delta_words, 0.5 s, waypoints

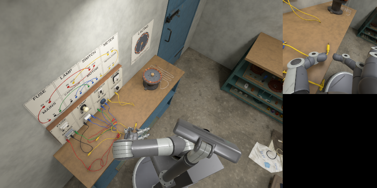R 57 1515 593, 25 52 81, 97 -16 -19, 15, tips 0 -20 157, 30 123 158, 0 18 160, -30 125 157. Base. Camera 2381, 6 85 53, 100 -7 0

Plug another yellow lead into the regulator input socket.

R right 8 down 29 away 41 tipaway 0 close 1t500500500i500503497m500500500r500500500 B500500500
